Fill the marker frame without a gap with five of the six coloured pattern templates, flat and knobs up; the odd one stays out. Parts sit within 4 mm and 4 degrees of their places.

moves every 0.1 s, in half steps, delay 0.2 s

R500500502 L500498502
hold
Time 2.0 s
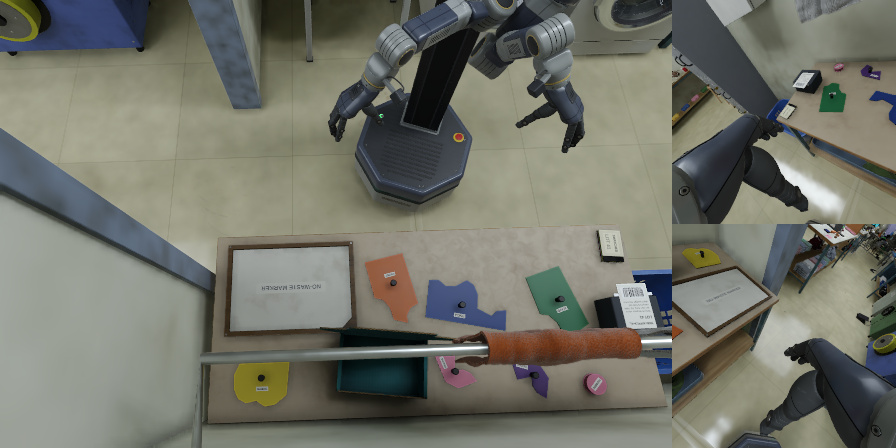C572 R513728389517598488405514474096t515488623i521606624m504606625r487607622l472604602e590689450 L621712375491599487415499553096t515512623i521394624m504394625r487393622l472396602e602723443

Le518506491
Le527510487
R500498502
hold
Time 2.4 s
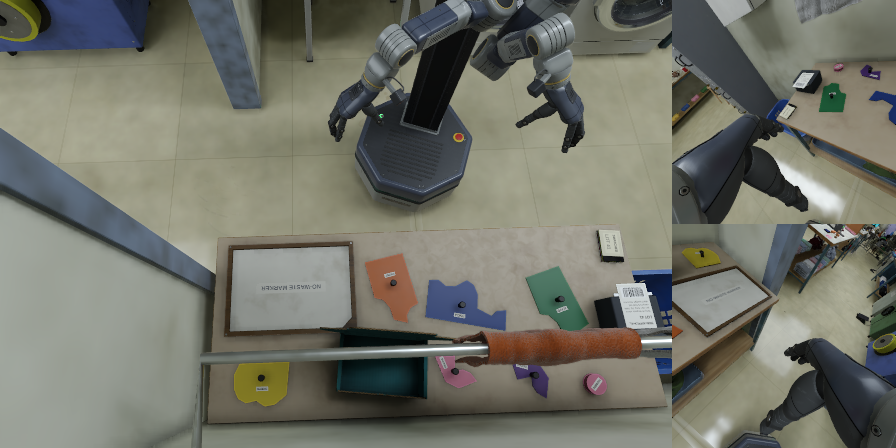C572 R513729389517598488405514474096t515488623i521606624m504606625r487607622l472604602e590689450 L621712375491599487415500553096t515512623i521394624m504394625r487393622l472396602e604724442

hold
hold
B503498497
B511494490
B520489481
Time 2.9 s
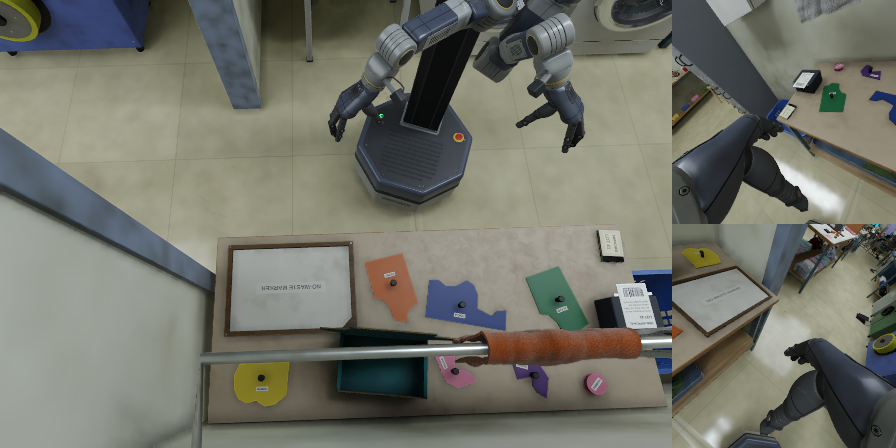C572 R513728389517598488405514474096t515488623i521606624m504606625r487607622l472604602e590689450 L621712375491599487415499553096t515512623i521394624m504394625r487393622l472396602e605724440

B529483473
B537478465
B544474458
B549470453
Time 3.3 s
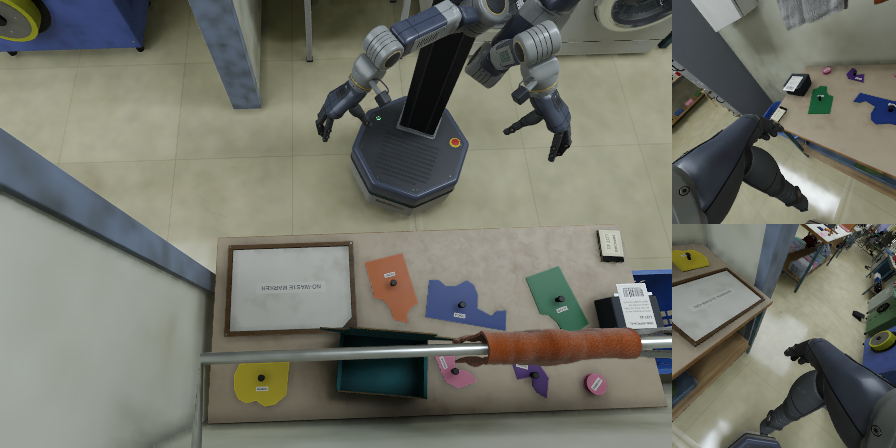C572 R502728388516598487403513479096t515488623i521606624m504606625r487607622l472604602e581689443 L610712368490599487418499557096t515512623i521394624m504394625r487393622l472396602e596724434

B552468450
B554467448
B555467448
B554467449
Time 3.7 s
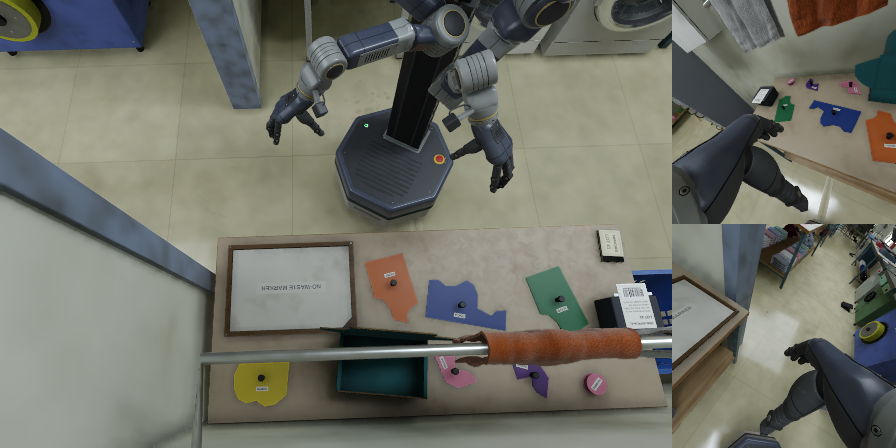C572 R469729384515598485401514493096t515488623i521606624m504606625r487607622l472604602e557689429 L573712349488599489427499568096t515512623i521394624m504394625r487393622l472396602e570724417

B550469451
B546472455
B541475461
B534480468
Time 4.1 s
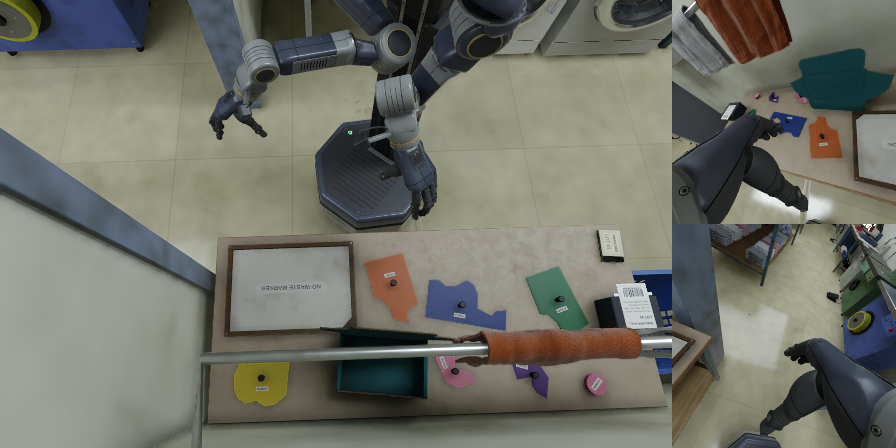C572 R433729386512598483401514508096t515488623i521606624m504606625r487607622l472604602e527689417 L530712336487599491439499579096t515512623i521394624m504394625r487393622l472396602e538724403

B525485475
B517491484
B508496493
hold
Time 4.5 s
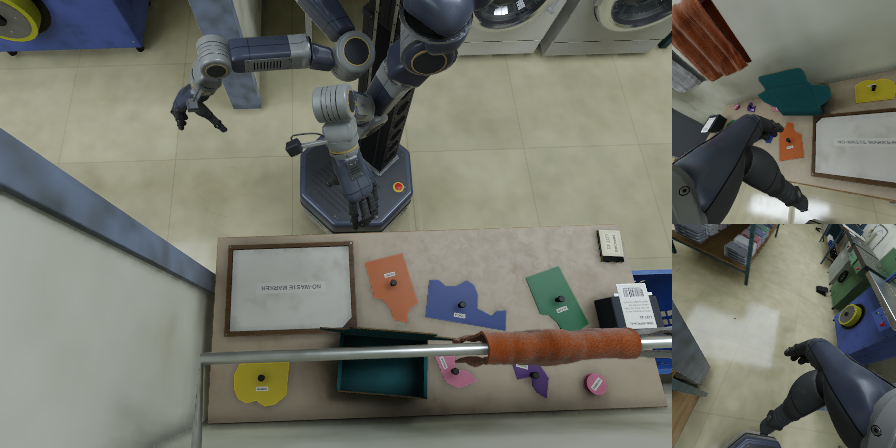C572 R410729392511598482403514518096t515488623i521606624m504606625r487607622l472604602e507689412 L501712331486599492447500585096t515512623i521394624m504394625r487393622l472396602e516725397

hold
hold
hold
hold
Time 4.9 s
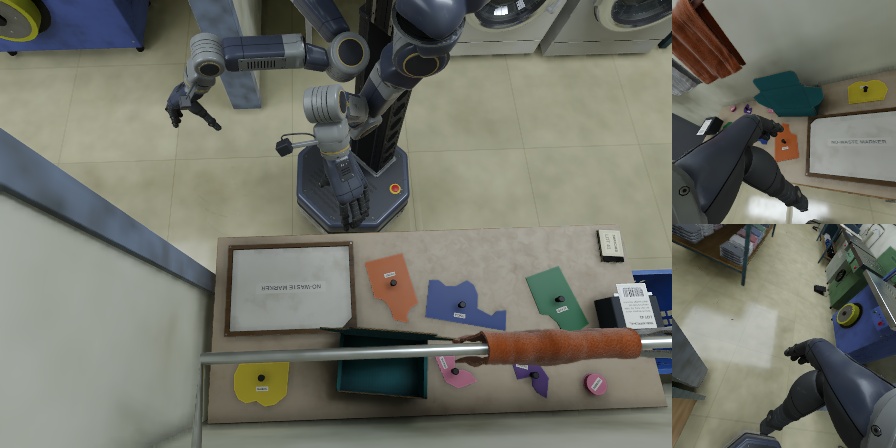C572 R408728392510598481403514520096t515488623i521606624m504606625r487607622l472604602e504689412 L498712331486599492448499585096t515512623i521394624m504394625r487393622l472396602e514725396

L498500502
hold
hold
hold
